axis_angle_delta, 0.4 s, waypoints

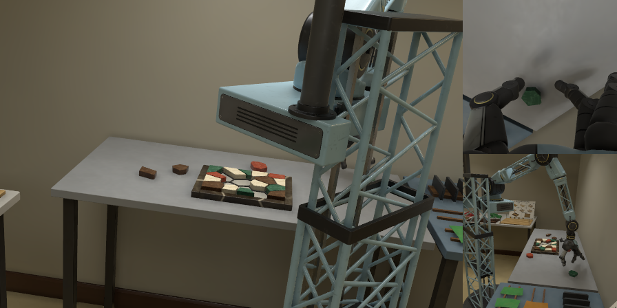R 331 -592 64, 1 -3 -100, 99 -14 1, 60, tips 0 -43 176, 30 125 157, 0 40 178, -30 119 162. Base. Camera -647 968 681, 68 -66 -33, -67 -74 11

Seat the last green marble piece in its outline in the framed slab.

position: -2.6 -6.6 -1.4; rotation: 0.06 -0.05 1.00 24.7; gripper: 6.0; thumb: 0.0 0.0 0.0; index: 0.0 0.0 0.0; middle: 0.0 0.0 0.0; ring: 0.0 0.2 -0.2
base: 0.0 0.0 0.0
